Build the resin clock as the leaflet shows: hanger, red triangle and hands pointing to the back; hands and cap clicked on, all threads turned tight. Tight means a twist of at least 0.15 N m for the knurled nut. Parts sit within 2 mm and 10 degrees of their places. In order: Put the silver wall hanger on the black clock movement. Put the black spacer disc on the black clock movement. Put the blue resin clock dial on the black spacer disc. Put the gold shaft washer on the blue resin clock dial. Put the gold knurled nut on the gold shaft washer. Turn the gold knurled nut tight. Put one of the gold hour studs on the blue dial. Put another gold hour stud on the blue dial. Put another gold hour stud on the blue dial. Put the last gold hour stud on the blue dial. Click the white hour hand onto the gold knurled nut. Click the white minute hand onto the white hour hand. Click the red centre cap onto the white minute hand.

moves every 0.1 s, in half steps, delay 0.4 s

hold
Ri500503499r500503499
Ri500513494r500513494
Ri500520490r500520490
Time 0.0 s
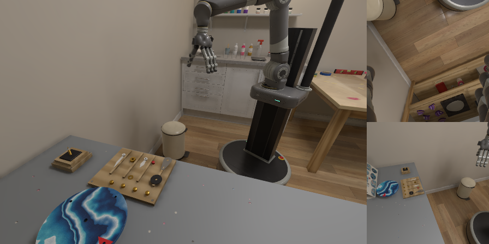C530 R527554506500600500568500427152t500408676i530590678m500590678r470590678e623469518

Ri500527483r500527483
Ri500521485r500521485
Ri500514489r500514489
Ri500507494r500507494
hold
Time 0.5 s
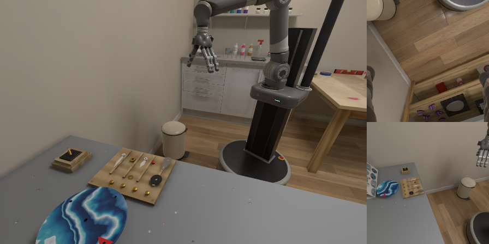C530 R527554506500600500568500427152t500407676i530610668m500590678r470610668e623469518

Rt500501500m500499500
R509500492500498500500t500509500m500491500
R523500480500494500500t500512500m500488500
R545498457500488500500t500511499m500489499
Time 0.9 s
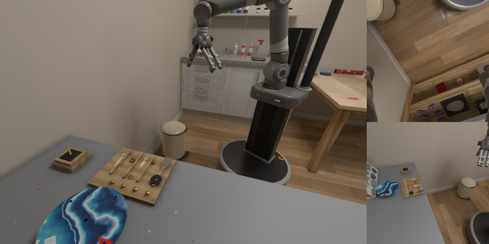C530 R527554506500600500568500427152t500407676i530624657m500590678r470624657e623469518

R567496435500482500500t500509499m500490499
R583496422500476500500t500507500m500489500
R592496414500474500500t500507500m500488500
R594496412500474498500t500507500m500488500
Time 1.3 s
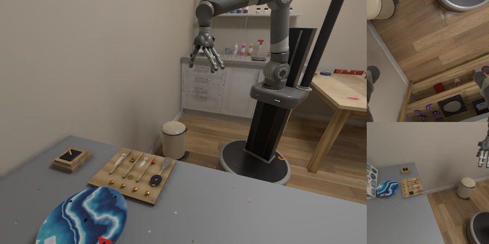C530 R532554502500600500571500430136t500419676i530625657m500578678r470625657e628468518

R593496410500474498500t500507500m500488500
R593496410500474498500t500508500m500488500
R596496411500476498500t500508500m500488500
R596496411500474498500t500509500m500488497
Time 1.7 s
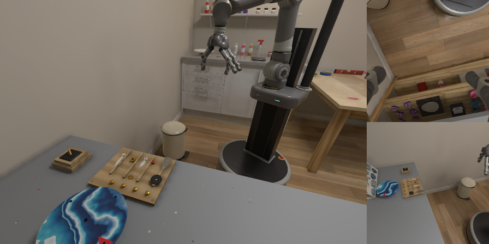C530 R551553483499600500583501445113t500427676i530625657m500564678r470625657e642466518

R594498412500474498500t500509499m500488491
R593498410500474498500t500510499m500487485
R593496410498474498500t500510500m500488486
R594496412498474498500t500510500m500489491
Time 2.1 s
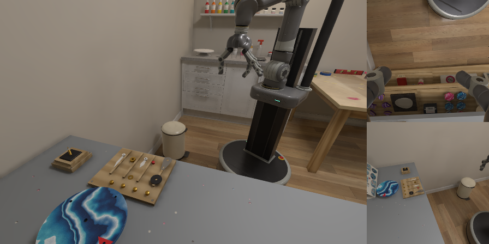C530 R572553463499600501593501462090t500436676i530625657m500549677r470625657e651466520

R594496412498474498500t500511494m500497496
R593496410500474498500t500512490m500497499
R593498410500474498500t500512485m500497500
R591498410498474498500t500513487
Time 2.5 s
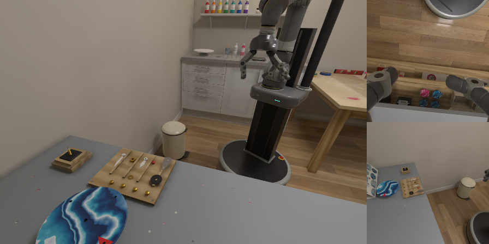C530 R593552444499600500598501481062t500446676i530625657m500532661r470625657e653466520

R594496412498474498500t500510491
R592496414498474498500t500506497
R586498417498476498500t500498504i500497502m500493497r500497502
R569498432498482498500t500494503i500501500m500499500r500501500
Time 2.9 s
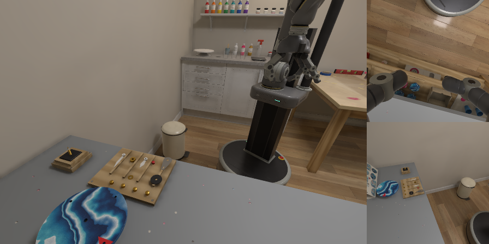C530 R614551424499600501600501501042t500463662i530625657m500528660r470625657e649466515

R547498455498486498500t500502499m500501500
R524498475i500502499m500503501r500502499
Rt500505498
hold
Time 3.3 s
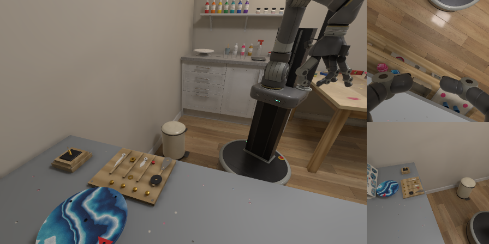C530 R632551407500600501598500519035t500466660i530623658m500524659r470623658e642468504

R498500500500500500500
R500500500
hold
B502500499
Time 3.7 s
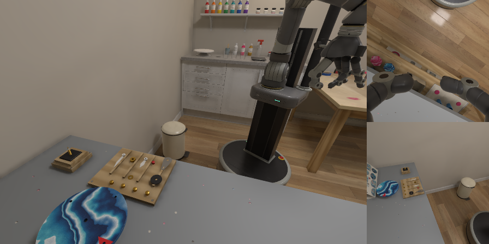C530 R636551403500600500598500522034t500469658i530625656m500527660r470625656e641468501

B508500495
B517500490
B525500485
B533499480
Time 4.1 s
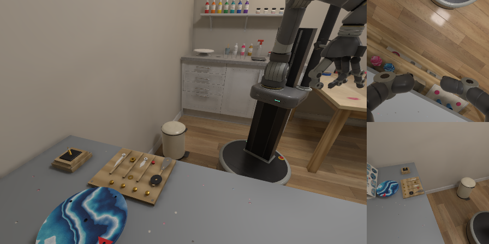C530 R636551403500600500598500522034t500470658i530625657m500527660r470625657e640468501

R498500500 B540499475
B547499472
B553498469
R498500500 B558498465
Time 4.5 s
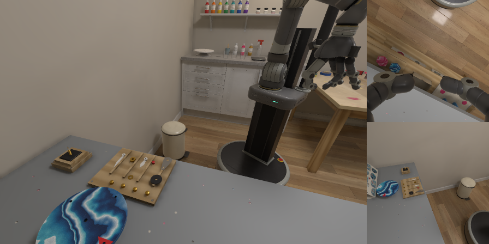C530 R622551398500600500598500517034t500470658i530625657m500527660r470625657e631468495

B562498464
B565498461
B568497459
B569497458
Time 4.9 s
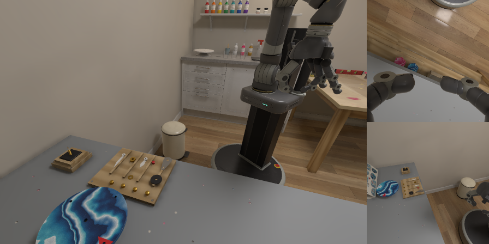C530 R592551387500600500600500508034t500470658i530625657m500527660r470625657e611468483

B570497460
B569497460
B567497461
B564498462
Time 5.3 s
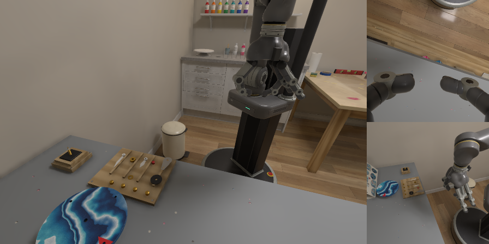C530 R551551378500600500600500495034t500470658i530625657m500527660r470625657e582468471

B561498465
B557498466
B551498469
B544499474
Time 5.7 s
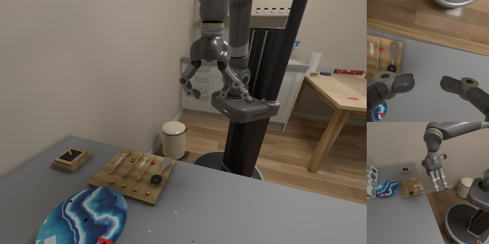C530 R510551374500600500599500483034t500470658i530625657m500527660r470625657e552468463

B538499479
B530499482
R502500500 B522499487
B514499492
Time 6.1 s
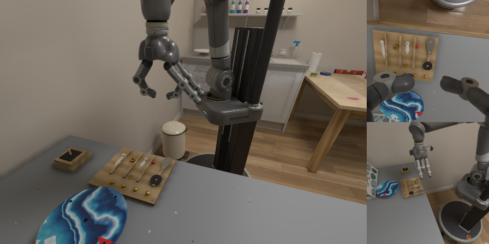C530 R478551374500600500596500474034t500470658i530625657m500527660r470625657e528468458

B506500496
hold
hold
hold
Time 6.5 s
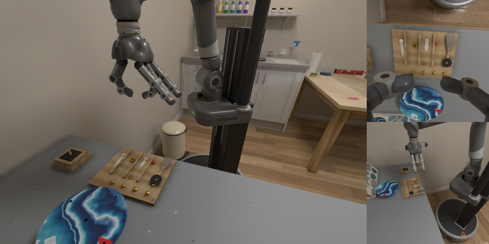C530 R464551375500600500595500470034t500470658i530625657m500527660r470625657e518468457

hold
R502496500 B500500500
R510492500
R530494499
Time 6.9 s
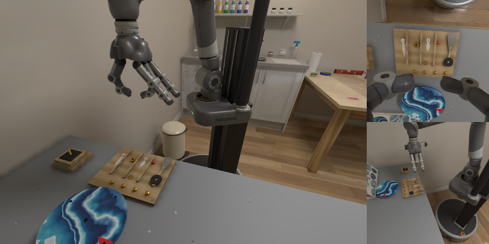C530 R464551375500600500595500470034t500470658i530625657m500527660r470625657e517468457

R554500496
R568522494
R570548495
R552580497
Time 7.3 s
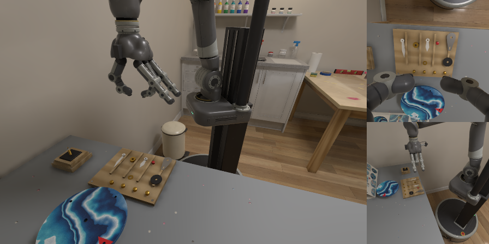C530 R467550375500600500595500470034t500470658i530625657m500527660r470625657e519468458

R532604498
R518618499
R516622499
R516624499
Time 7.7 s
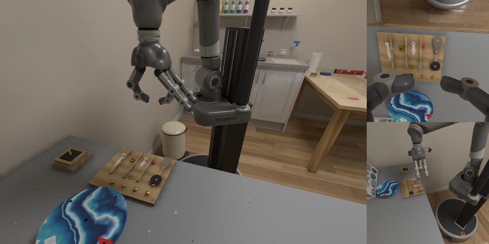C530 R481560374500600500595501470034t500470658i530625657m500527660r470625657e525467459

R514622499
R512616500
R510602500498500500500
R508574499
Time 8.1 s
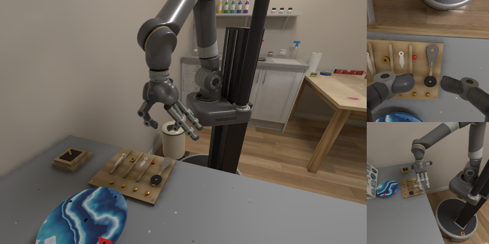C530 R485587374500600501595500469034t500470658i530625657m500527660r470625657e516469453

R504546499
R500520502
R500506502
hold
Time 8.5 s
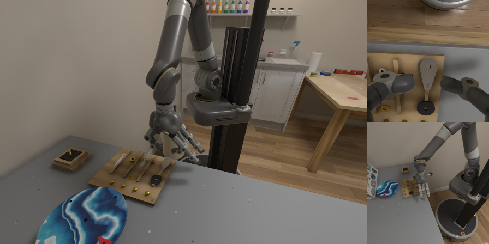C530 R487609373500600501595500469034t500470658i530625657m500527660r470625657e505474445

hold
R500502498
R500504498
R500508498
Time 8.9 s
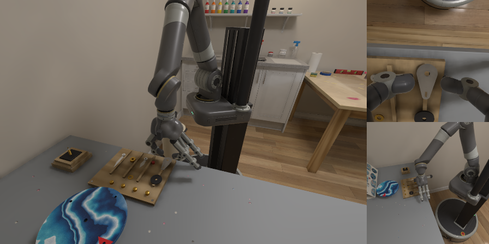C530 R488611374500600500595500469034t500470658i530625657m500527660r470625657e504475444

R500512500
R500516500
R500518500
R500514500
R500508500
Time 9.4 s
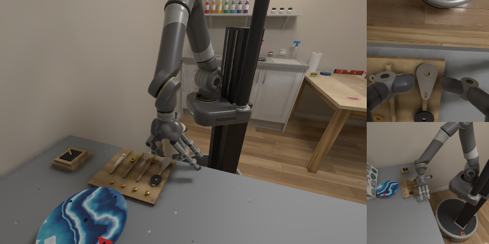C530 R488613373500600500595500469034t500470658i530625657m500527660r470625657e503476443

R500504500
hold
hold
hold
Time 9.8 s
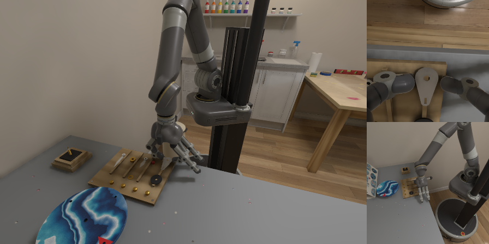C530 R488616373500600500595500469034t500470658i530625657m500527660r470625657e501477441

Rt500504500m500496500
hold
Rt500504500m500495500
Rt500504500m500496501
Rm500496501
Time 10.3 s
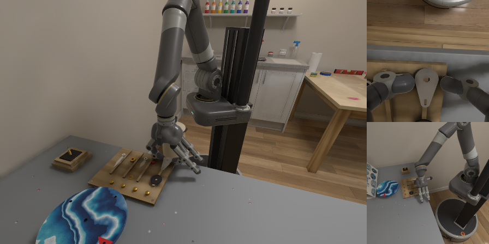C530 R488616373500600500595500469032t500471658i530625657m500526660r470625657e501477441

Rt500499500m500499500
Rt500500499i500498502m500496498r500498502
Rt500501498i500494505m500495497r500494505
Rt500503499i500492507m500495498r500492507
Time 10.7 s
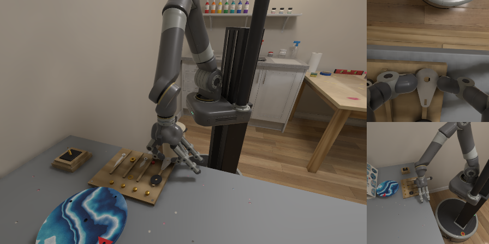C530 R488616373500600500595500469024t500474658i530625657m500522661r470625657e501477441

Ri500492506r500492506
Ri500493505r500493505
Ri500495504r500495504
Ri500493505r500493505
R498496500i500495503r500495503
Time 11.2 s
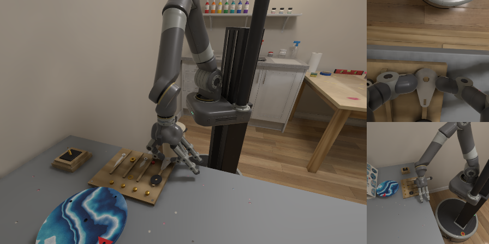C530 R488616373500600500595500469022t500474658i530619662m500520659r470619662e501477441

R496490501i500499501r500499501
R480478502i500499501r500499501
R454460502
R425448502t500504498i500501499m500495498r500501499
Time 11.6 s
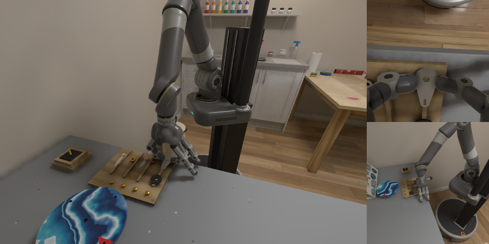C530 R488616373500600500595500469022t500474658i530610668m500520660r470610668e501477441

R401440502
R387444504
R379456504t500503499i500499501r500499501
R375472505
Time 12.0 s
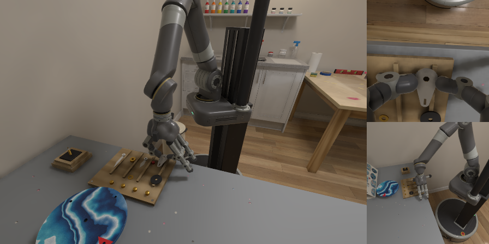C530 R480610373500600500595500470022t500475658i530609670m500520660r470609670e501475445

R369486504
R367496504500500502500i500502498r500502498
R367500504
R369502504501500504500
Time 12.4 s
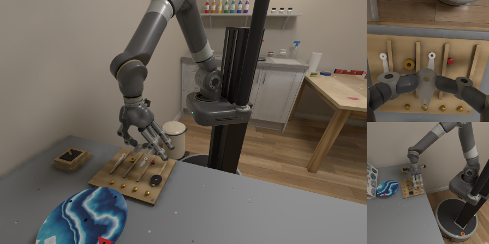C530 R455599374500600500595500470022t500475658i530611668m500520660r470611668e493478448

R367504504
R372506503
R381508504
R405508503
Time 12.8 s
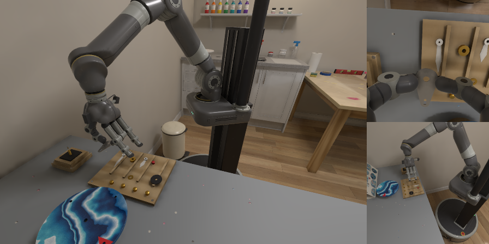C530 R426597375500600500595500470022t500475658i530608670m500520660r470608670e479488445

R439508501
R469506500
hold
R498500500
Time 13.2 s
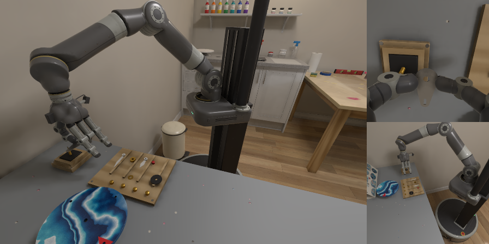C530 R399599376500600501595500470022t500475658i530607671m500520660r470607671e465502441

R500498500500500502500
hold
R502506498
R500516498
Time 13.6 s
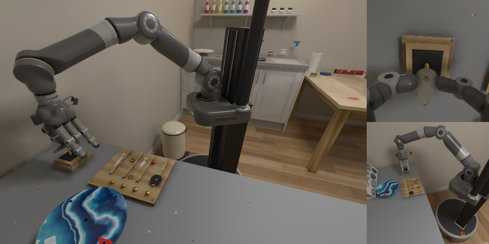C530 R393600376499600501595501470022t500475658i530607671m500520660r470607671e464505440

R500526498500500502500
R500532500498500502500
R500532500
R500530500
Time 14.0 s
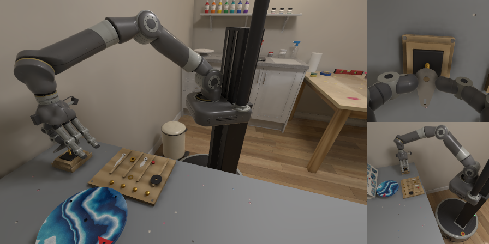C530 R393601376499600501595501470022t500475658i530607671m500520660r470607671e463505440

R500530500
R502524500
R500516500
hold
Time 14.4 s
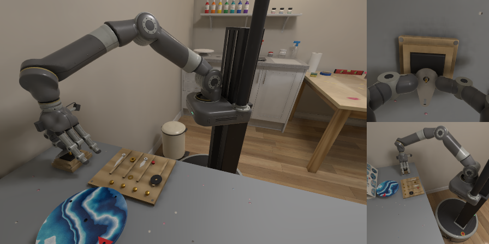C530 R392607376498600500595502470022t500475658i530607671m500520660r470607671e462507439

hold
R500498500i500506496r500506496
Rt500500499m500499499
R500496500t500495501i500512491m500506500r500512491
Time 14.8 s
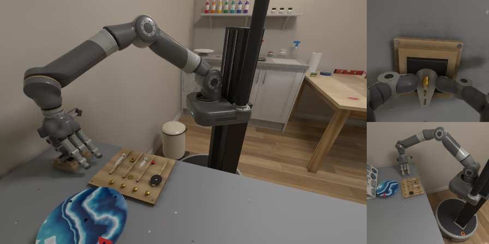C530 R392612376498600500595502470022t500475658i530607671m500520660r470607671e461508439

Rt500492500i500514488m500511501r500514488
R500496500t500491500m500512501
R500496500t500494500i500509492m500507500r500509492
R500494500i500507494m500503500r500506494
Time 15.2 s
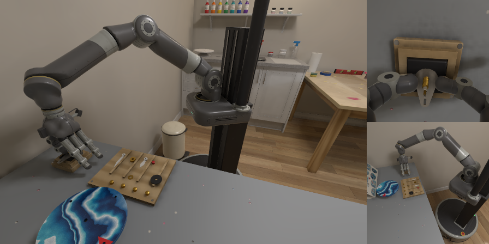C530 R392612376498600500595502470023t500474658i530613667m500520659r470613667e461508439

R500488500t500499500i500503497r500503497
R504466499i500504496r500503497
R512446498i500502498r500503497
R539442489r500506495
